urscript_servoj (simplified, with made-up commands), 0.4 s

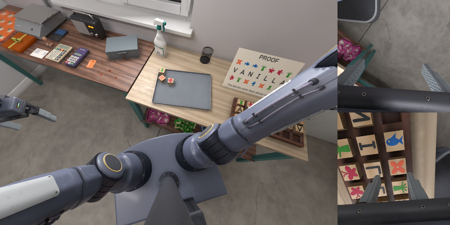R joints 58 14 -22 110 2 37 -132, 137 -566 82, 0 0 -100, -78 62 0, 49. L joints 26 -10 0 105 -18 76 -23, 289 411 295, 0 0 -100, 0 100 0, 110. Torso joints 427. Base. Head -14 66. Camera 28 -16 709, 40 -10 -91, -25 -97 0
right: servoj([1.0194, 0.2475, -0.3770, 1.9179, 0.0382, 0.6519, -2.2964])
right: rq_move(141)
left: servoj([0.4621, -0.1669, 0.0022, 1.8283, -0.3204, 1.3329, -0.4067])
left: rq_move(0)
set_torso([0.427])
set_base([0.000, 0.000, 0.0000])
set_head([-0.2506, 1.1499])

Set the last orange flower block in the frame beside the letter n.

right: servoj([0.6377, 0.2006, -0.3942, 2.1010, -0.2025, 0.5665, -1.6721])
set_base([0.000, 0.000, -0.0002])
